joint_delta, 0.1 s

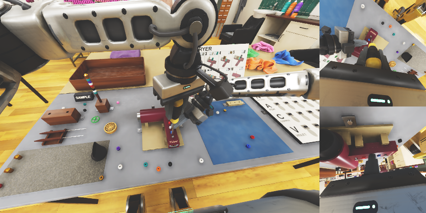R joints 93 56 -117 112 -49 44 103, 355 -106 74, -18 69 -70, -97 -25 0, 0. L joints 103 0 -84 99 -77 94 -61, 309 -81 216, 0 0 -100, -33 94 0, 29. Torso joints 383. Base. Head -8 47. Camera 118 -11 454, 68 -9 -73, -13 -99 0

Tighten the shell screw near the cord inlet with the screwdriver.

R498497498497497499500500 L528500475504524466803490 B500500500
